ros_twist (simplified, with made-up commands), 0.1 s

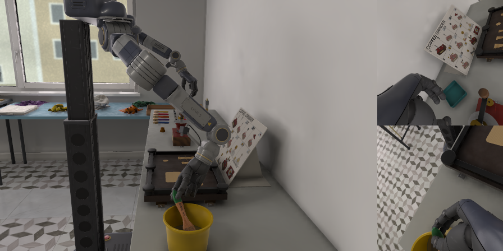R 291 -544 121, -42 -79 -45, -32 60 -74, 4, tips 15 36 124, 24 55 125, 6 55 125, -10 40 64, -21 39 57. L 411 340 291, 0 0 -100, -76 64 0, 30, tips 15 -24 124, 24 -69 126, 6 -69 125, -10 -40 66, -21 -39 60. Base. Camera 239 -1315 555, 10 96 -26, 99 -10 2

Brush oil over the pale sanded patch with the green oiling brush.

right_twist: {linear: {x: 0.000, y: 0.000, z: 0.000}, angular: {x: 0.00, y: 0.00, z: 0.00}}
right_gripper: {position: 0.000}
right_thumb: {thumb_x: 0.000, thumb_y: 0.000, thumb_z: 0.000}
right_index: {index_x: 0.000, index_y: 0.000, index_z: 0.000}
right_middle: {middle_x: 0.003, middle_y: -0.013, middle_z: 0.006}
right_ring: {ring_x: 0.000, ring_y: -0.001, ring_z: -0.009}
right_little: {little_x: 0.000, little_y: 0.000, little_z: 0.000}
left_twist: {linear: {x: 0.000, y: 0.000, z: 0.000}, angular: {x: 0.00, y: 0.00, z: 0.00}}
left_gripper: {position: 0.031}
left_thumb: {thumb_x: 0.000, thumb_y: 0.000, thumb_z: 0.000}
left_index: {index_x: 0.000, index_y: 0.000, index_z: 0.000}
left_middle: {middle_x: 0.000, middle_y: 0.000, middle_z: 0.000}
left_ring: {ring_x: 0.000, ring_y: 0.000, ring_z: 0.000}
left_little: {little_x: 0.000, little_y: 0.000, little_z: 0.000}
cmd_vel: {linear: {x: 0.000, y: 0.000}, angular: {z: 0.00}}
